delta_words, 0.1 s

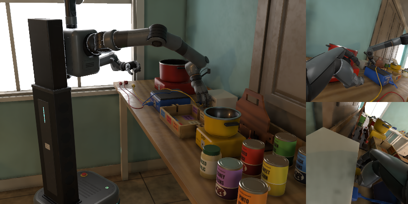R 293 532 1623, 20 98 1, 9 -1 -100, 18, tips 10 32 122, 25 65 124, 6 67 124, -14 43 56. L -111 433 1997, 33 37 -87, -86 49 -12, 24, tips 17 -19 123, 26 -74 125, 6 -44 75, -13 -40 66. Base. Camera 574, 0 31 95, 100 -1 0

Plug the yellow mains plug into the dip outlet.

R right 8 away 8 cw 3 tipleft 2 close 15t514544474i498474489m500475488r500500500 L right 3 down 2 away 1 tipaway 0 open 1t500501500i500501500m500500500r500500500
